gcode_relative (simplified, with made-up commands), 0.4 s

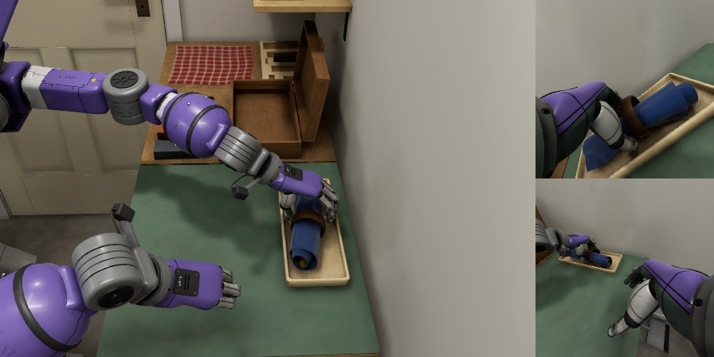R 563 -302 988, -12 50 -86, 99 0 -14, 86, tips 15 -4 124, 21 97 125, 4 98 125, -13 98 122. L 777 -64 886, 25 1 -97, -96 9 -25, 60, tips 15 -9 124, 21 -85 125, 4 -84 125, -13 -84 121. Base. Camera 649 -789 1634, 4 75 -66, 100 -4 2

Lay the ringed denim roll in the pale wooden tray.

T1 G91 G1 X0.0 Y0.0 Z0.0 A0.0 B0.0 C0.0 S86.4
T2 G91 G1 X-6.4 Y4.4 Z37.0
